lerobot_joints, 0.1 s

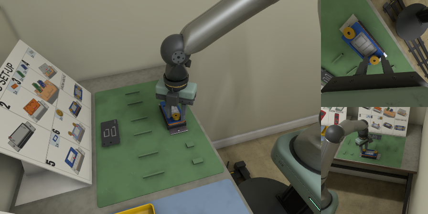R joints 65 22 48 108 -19 58 -64, 457 -196 51, 0 0 -100, -83 56 0, 35. Torso joints 402. Camera 596 238 498, -15 -73 -67, -97 26 -6
{"j1.pos": 64.6, "j2.pos": 21.9, "j3.pos": 48.1, "j4.pos": 108.3, "j5.pos": -19.1, "j6.pos": 58.0, "j7.pos": -64.0, "grip.pos": 32, "t1.pos": 402.5}

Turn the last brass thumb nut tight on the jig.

{"j1.pos": 68.7, "j2.pos": 23.9, "j3.pos": 53.9, "j4.pos": 108.2, "j5.pos": -22.3, "j6.pos": 58.9, "j7.pos": -89.2, "grip.pos": 32, "t1.pos": 402.5}
